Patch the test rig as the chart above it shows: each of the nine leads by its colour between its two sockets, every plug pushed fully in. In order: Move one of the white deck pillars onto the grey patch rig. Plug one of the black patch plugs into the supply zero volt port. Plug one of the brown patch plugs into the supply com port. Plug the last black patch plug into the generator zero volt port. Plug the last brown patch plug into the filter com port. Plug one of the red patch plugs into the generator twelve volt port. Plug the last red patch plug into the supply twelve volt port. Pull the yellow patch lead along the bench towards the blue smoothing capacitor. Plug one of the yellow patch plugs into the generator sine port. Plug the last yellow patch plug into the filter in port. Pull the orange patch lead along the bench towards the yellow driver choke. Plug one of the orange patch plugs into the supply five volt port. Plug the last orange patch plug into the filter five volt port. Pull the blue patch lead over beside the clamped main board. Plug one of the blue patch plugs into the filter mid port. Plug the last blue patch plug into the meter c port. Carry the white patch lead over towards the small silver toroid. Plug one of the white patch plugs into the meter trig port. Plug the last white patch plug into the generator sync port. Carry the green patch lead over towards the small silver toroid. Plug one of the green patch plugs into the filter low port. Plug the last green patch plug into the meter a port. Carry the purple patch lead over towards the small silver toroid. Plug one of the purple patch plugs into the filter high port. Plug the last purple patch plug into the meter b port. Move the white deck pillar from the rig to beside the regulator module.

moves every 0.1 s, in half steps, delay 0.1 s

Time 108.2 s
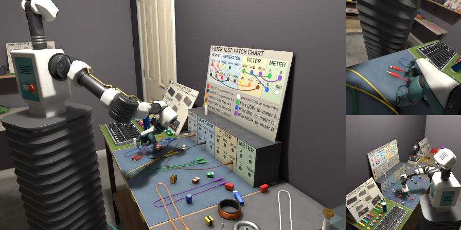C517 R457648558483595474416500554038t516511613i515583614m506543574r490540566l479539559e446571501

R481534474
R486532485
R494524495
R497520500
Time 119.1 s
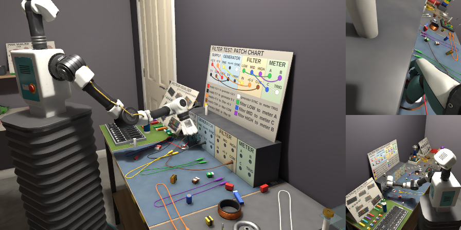C517 R524649584518596523530517406001t518534606i521555608m507545563r490543556l478542551e438600555

R501494504t503513493i501486491
Rt503515492i501485490
Rt503517490i502483488
Rt504519489i504482487
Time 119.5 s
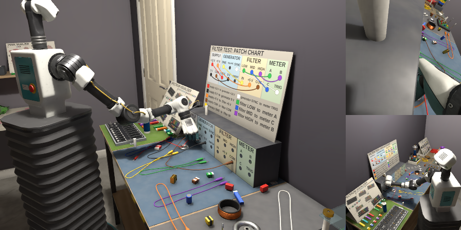C517 R524649585516596521526517405001t518534606i519555607m507545563r490543556l478542551e439598559

hold
R502496499
R503496500
R507496502
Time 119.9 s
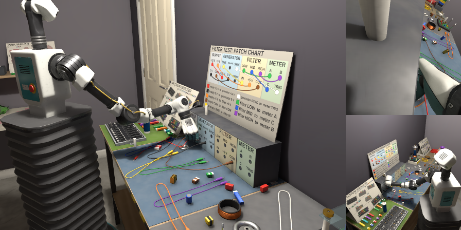C517 R524649585516596521526517405001t518534606i519555607m507545563r490543556l478542551e439598559

R511496504
R514494505
R512496506
R514494509
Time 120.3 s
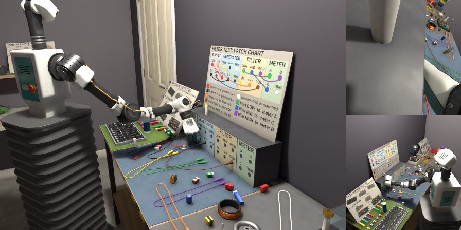C517 R526649585515597521526516405001t517535606i519555608m507545563r490543556l478542551e440597561

R517494510
R520494510
R521494512
R518494511
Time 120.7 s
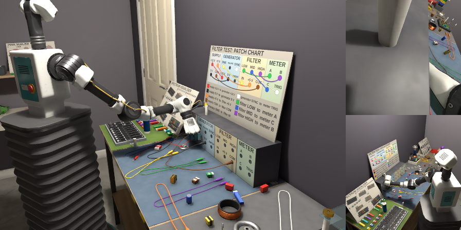C517 R527649586516597521525516405000t516535606i519555608m507545563r490543556l478542551e441595563

R514494509t504518490i504482488
hold
R512492509
hold
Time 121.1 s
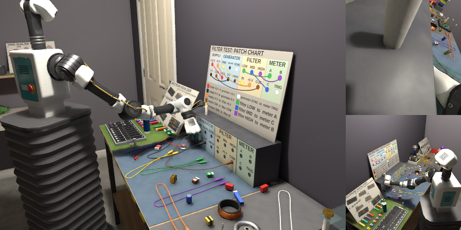C517 R528649586516597521525516405000t514535605i519555608m507545563r490543556l478542551e442594564

R510492510
hold
hold
R502494503t503509495i502490494
R497496500500500500500t501500500i500499500
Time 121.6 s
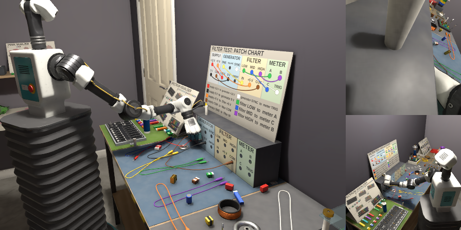C517 R528649586516597521525516405000t514536605i519555608m507545563r490543556l478542551e442594565

R496496498t500498500i500502500
Rt500495501i500504500
Rt501492500i499509499m500499503r500499502l500499501
R496494498t502491501i499509499m500499506r500496504l501498505
